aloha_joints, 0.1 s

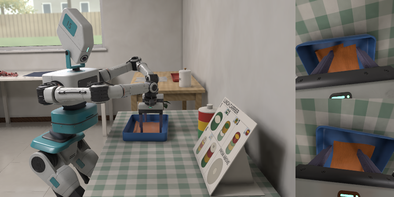R joints 94 4 -94 67 -82 86 -44, 508 26 29, -2 5 -100, -96 -29 1, 93. L joints 116 52 -121 108 -76 73 -23, 440 251 27, 1 -5 -100, 96 29 -1, 83. Torso joints 211. Base. Camera 1054 -1425 571, -35 91 -22, 93 36 -3
[2.027, 0.911, -2.117, 1.892, -1.332, 1.281, -0.407, 0.65, 1.642, 0.074, -1.643, 1.176, -1.435, 1.503, -0.769, 0.72, 0.211, 0.000, 0.000, 0.000]

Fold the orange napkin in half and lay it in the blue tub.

[2.008, 0.890, -2.107, 1.828, -1.322, 1.286, -0.449, 0.36, 1.636, 0.031, -1.642, 1.072, -1.435, 1.510, -0.827, 0.41, 0.211, 0.000, 0.000, 0.000]
